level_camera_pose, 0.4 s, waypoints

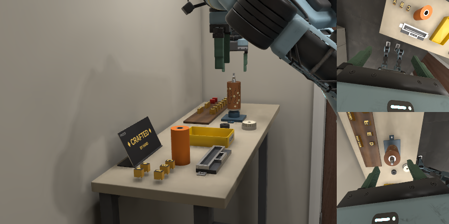R 261 227 1723, 0 100 -1, 98 0 -20, 76. L 132 119 1057, 0 100 0, 25 0 97, 110. Base. Camera 443, -1 23 97, 100 4 0
R565557681500600499598500480076 L533530514500600500525500597110 B500500500

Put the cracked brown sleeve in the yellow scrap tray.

R565577682500600500598500482076
